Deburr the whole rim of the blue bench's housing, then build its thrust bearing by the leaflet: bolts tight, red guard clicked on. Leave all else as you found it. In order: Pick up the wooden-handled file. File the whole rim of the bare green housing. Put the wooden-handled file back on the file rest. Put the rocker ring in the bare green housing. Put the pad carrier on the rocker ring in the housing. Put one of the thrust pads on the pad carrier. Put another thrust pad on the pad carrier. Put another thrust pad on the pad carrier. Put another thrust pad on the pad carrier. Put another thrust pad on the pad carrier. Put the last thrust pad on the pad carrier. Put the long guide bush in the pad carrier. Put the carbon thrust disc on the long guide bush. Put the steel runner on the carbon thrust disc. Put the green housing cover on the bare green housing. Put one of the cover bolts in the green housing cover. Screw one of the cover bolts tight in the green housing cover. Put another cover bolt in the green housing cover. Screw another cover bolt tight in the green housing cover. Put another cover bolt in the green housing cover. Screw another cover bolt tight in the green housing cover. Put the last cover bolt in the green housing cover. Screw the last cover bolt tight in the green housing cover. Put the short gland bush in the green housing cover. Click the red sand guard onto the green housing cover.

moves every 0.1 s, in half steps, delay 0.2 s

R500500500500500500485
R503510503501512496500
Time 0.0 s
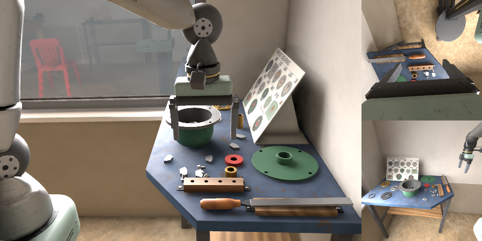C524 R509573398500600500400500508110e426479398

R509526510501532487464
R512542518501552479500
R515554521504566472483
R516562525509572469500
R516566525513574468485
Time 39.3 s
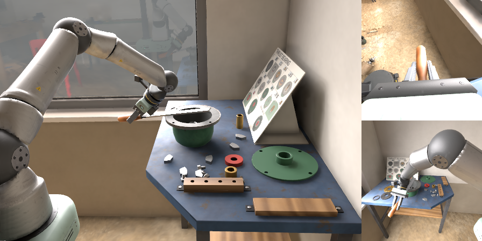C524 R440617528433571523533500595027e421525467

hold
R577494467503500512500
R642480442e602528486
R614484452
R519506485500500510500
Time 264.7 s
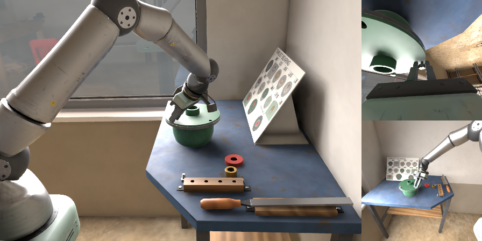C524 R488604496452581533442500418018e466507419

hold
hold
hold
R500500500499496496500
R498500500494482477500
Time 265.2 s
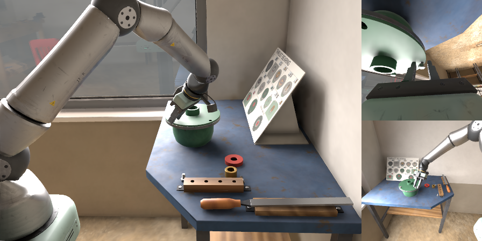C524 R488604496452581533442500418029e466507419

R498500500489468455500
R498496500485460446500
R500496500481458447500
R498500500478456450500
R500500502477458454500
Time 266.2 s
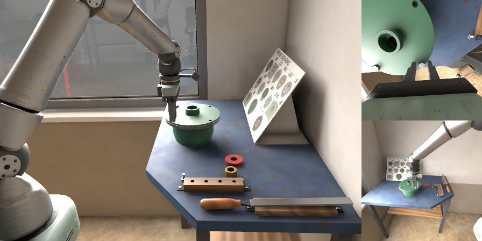C524 R488604496500600500491500400029e446499431

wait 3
R500502500
hold
R500502498
hold
R500500500
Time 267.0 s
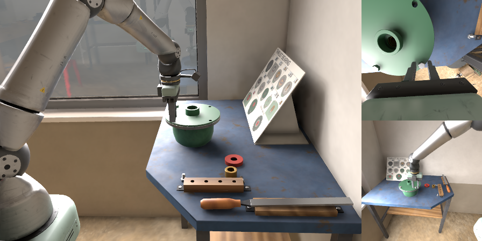C524 R488604496500600500491500400029e446499431

hold
R500500502500526500471
R500498502502570500500
R500498500502602500500
R500498500500612500500
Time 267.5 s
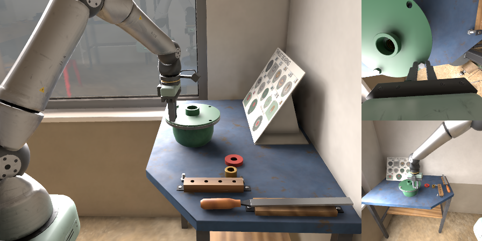C524 R488604496500600500466500406016e444499432

R502498500500612500500
R502498500500612500500
R502498500500612500500
R500498500500610500500
R500498500498610500500
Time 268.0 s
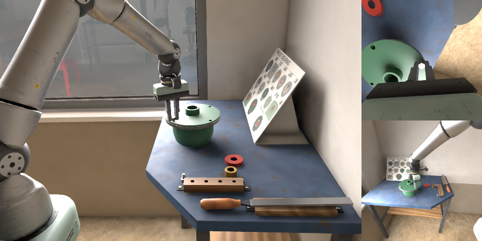C524 R488604496500600500401500485016e437499437

R502498500498612500500
R502498500500612500500
R502498500500612498500
R502498500500612500500
R502498500500612500500e469510524
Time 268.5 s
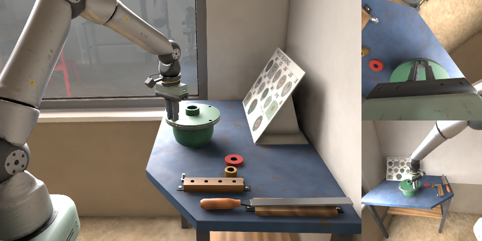C524 R488604496500600500440500580016e431500443

R502498500500612498500
R502498500500612498500
R502498500500612500500
R502498500500612500500
R502498500500612500500
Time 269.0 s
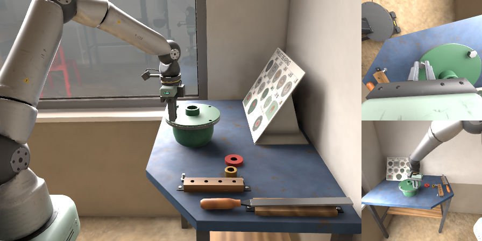C524 R488604496500600500542500591016e423503450

R502498500500612500500
R502498500500610500500
R502498500498610500500
R502498500498612500500
R502498500500612498500
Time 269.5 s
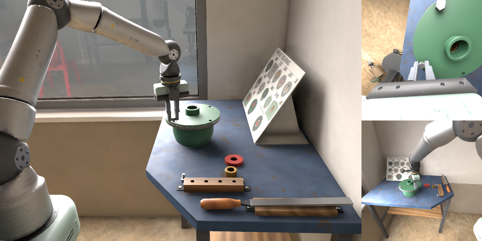C524 R488605496499600500600501507016e416508456

R502498500500612498500
R502498500500612500500e472532527
R502498500500586498500
R502498500498540499500
R502498500500510500500
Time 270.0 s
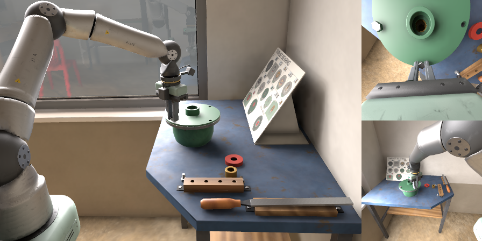C524 R488605496500600501560501420016e410515463

hold
hold
R500498500500452500511
R500498500500406498500
R501500498500392500500
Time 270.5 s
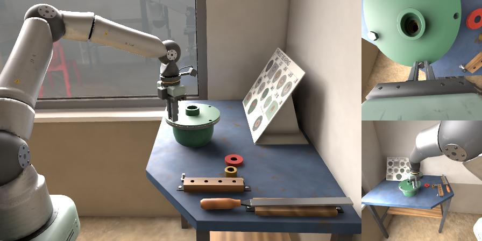C524 R488604496500600500567500426027e410515462

R500502498500390500500
R500500500500392500500
R498498500500392500500
R500500500500390500500
R500500498500392500500
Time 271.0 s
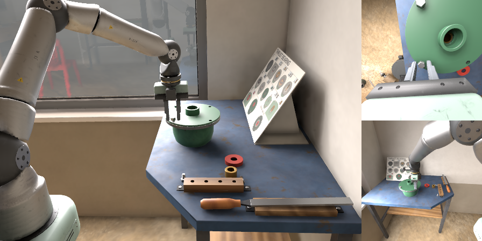C524 R488604496500600500598500521027e417507455

R500500500500392500500
R500500500500392500500
R500500500500392500500
R500500500500392500500
R500500500500392500500
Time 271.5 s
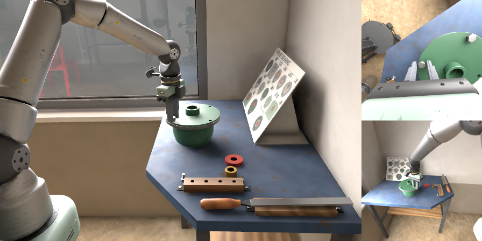C524 R488604496500600500531500595027e424503448

R500500500500390500500e521492485
R500498500500392500500
R500500500498392500500
R500500500498392500500
R500500500500392500500
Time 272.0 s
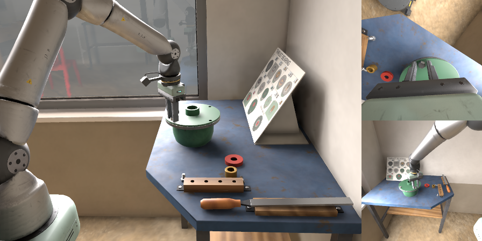C524 R488604496500600500433500574027e430500443

R500500500500390500500
R500500500500392500500
R500500500500392500500
R500500500500392500500
R500500500500392500500
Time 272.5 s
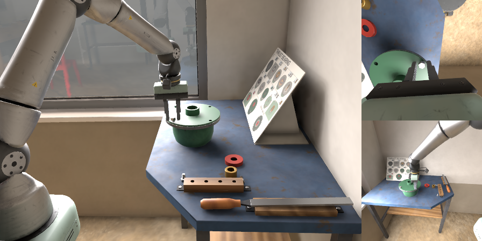C524 R488604496500600500402500479027e437499437

R500500500500392500500
R500500500500392500500
R500500500500392500500
R500500500500392500500
R500500500500392500500
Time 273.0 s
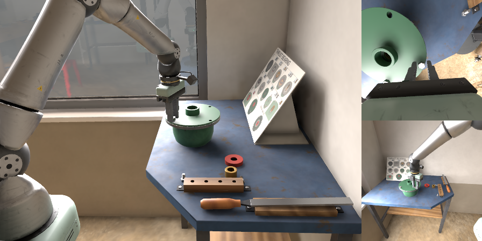C524 R488604496500600500469500405027e444499432

R500500500500392500500
R500500500500398500500
R500500500500438500500
R500500500500480500500
hold
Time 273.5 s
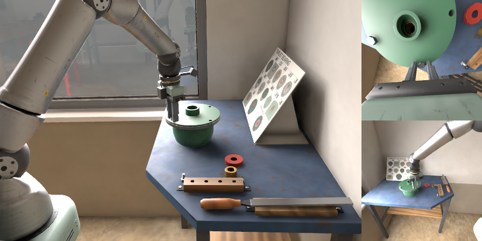C524 R488604496500600500555500416027e450500427

hold
R500500500500546502474
R500500500500592502500
R500500500500608500500
R500500500500610500500
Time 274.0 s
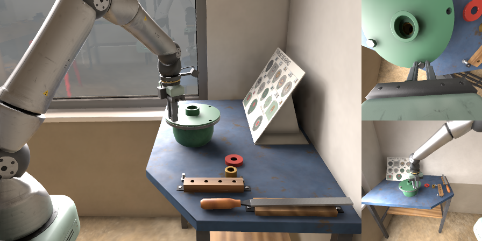C524 R488604496500600500525501403016e449499429

R500500500500608500500
R500500500498608500500
R500500500498610500500e469500526
R500500500500608500500
R500500500500608500500
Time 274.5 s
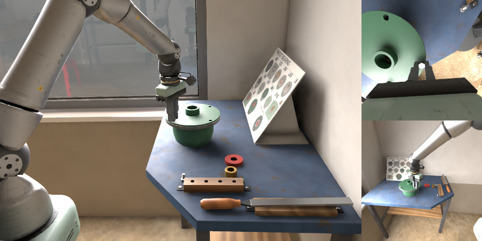C524 R488604496500600500428500431015e441498435

R502500500500608500500
R502500500500608500500
R500500500498610500500
R500500500498608500500
R500500500500608500500
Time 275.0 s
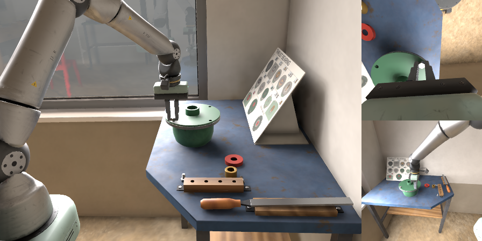C524 R488604496500600500404500527015e434499440

R502500500500608500500
R502500500500608500500
R502500500500608500500
R502500500500608500500
R502500500500610498500
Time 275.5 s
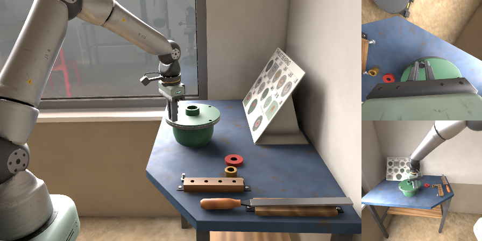C524 R488605496499600500475500597015e428501445

R502500500500610498500
R502500500500608500500
R502500500500608500500e472518527
R502500500500608500500
R500500500498608500500
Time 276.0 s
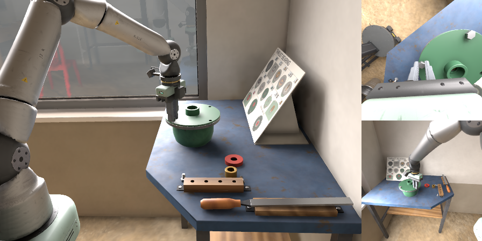C524 R488605496499600500572500570015e421505452

R502500500498608500500
R502500500500608498500
R502500500500608498500
R502500500500608500500
R502500500500608500500
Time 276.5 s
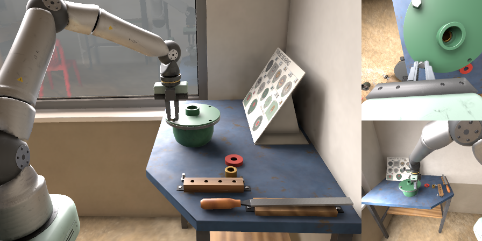C524 R488605496500600500596501473015e414510458

R500500500498600499500
R500500500498564499500
R500500500500514500511e493510506
R502500500500456500500
R500500500500412500500
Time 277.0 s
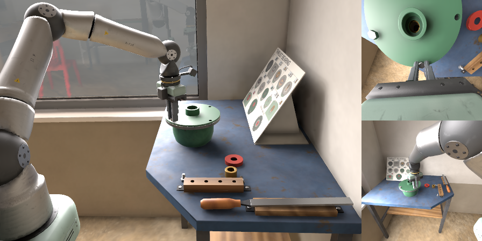C524 R488605496500600500558500419024e410515463

R500500498500394500500
R500500498500392500500
R500500500500392500500
R500500500500390500500
R500500500500390500500
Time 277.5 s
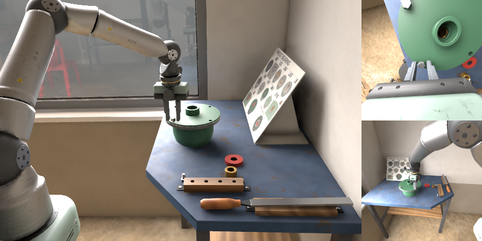C524 R488605496500600500600500501026e416509456

R500500500500392500500
R500500500500392500500
R500500500500392500500
R500500500500392500500
R500500500500392500500
